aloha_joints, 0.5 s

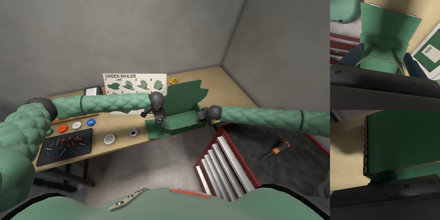R joints 54 60 -93 116 25 -51 66, 667 -277 29, 52 12 -85, -23 97 0, 9. L joints 60 34 -90 114 60 -85 5, 588 24 84, 0 0 -100, 97 23 0, 95. Torso joints 890. Base. Head -2 52. Camera 137 -5 792, 61 -2 -79, -4 -100 0
[1.055, 0.589, -1.579, 1.996, 1.052, -1.481, 0.091, 0.87, 0.937, 1.048, -1.615, 2.023, 0.438, -0.890, 1.151, 0.08, 0.890, 0.000, 0.000, 0.000, -0.036, 0.907]

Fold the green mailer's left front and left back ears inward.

[1.012, 0.537, -1.620, 1.898, 0.991, -1.419, 0.078, 0.49, 0.927, 1.042, -1.615, 2.007, 0.427, -0.877, 1.157, 0.00, 0.889, 0.000, 0.000, 0.000, -0.036, 0.907]
